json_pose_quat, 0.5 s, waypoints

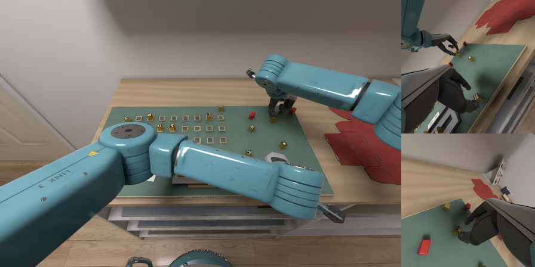R 597 -279 67, 0 0 -100, 34 -94 0, 11, tips 15 28 125, 15 66 125, 6 43 74. L 335 -184 67, 0 0 -100, -96 28 1, 19, tips 15 -23 125, 15 -70 126, 6 -44 74. Base. Head 0 52. Camera 143 0 519, 62 0 -78, 0 -100 0
{"right": {"position": [0.597, -0.279, 0.067], "rotation": [0.002, -0.985, -0.174, -0.001], "gripper": 0.011, "thumb": [0.015, 0.028, 0.125], "index": [0.015, 0.066, 0.125], "middle": [0.006, 0.043, 0.074]}, "left": {"position": [0.335, -0.184, 0.067], "rotation": [0.001, 0.602, -0.799, -0.003], "gripper": 0.019, "thumb": [0.015, -0.023, 0.125], "index": [0.015, -0.070, 0.126], "middle": [0.006, -0.044, 0.074]}, "base": [0.000, 0.000, 0.000], "head": [-0.002, 0.900]}

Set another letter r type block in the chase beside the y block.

{"right": {"rotation": [-0.001, -0.984, -0.179, 0.001], "gripper": 0.019, "thumb": [0.015, 0.023, 0.125], "index": [0.015, 0.071, 0.125]}, "left": {"position": [0.336, -0.183, 0.041], "rotation": [0.003, 0.599, -0.801, 0.001], "gripper": 0.006, "thumb": [0.015, -0.032, 0.125], "index": [0.015, -0.061, 0.126], "middle": [0.006, -0.043, 0.073]}, "head": [-0.005, 0.900]}
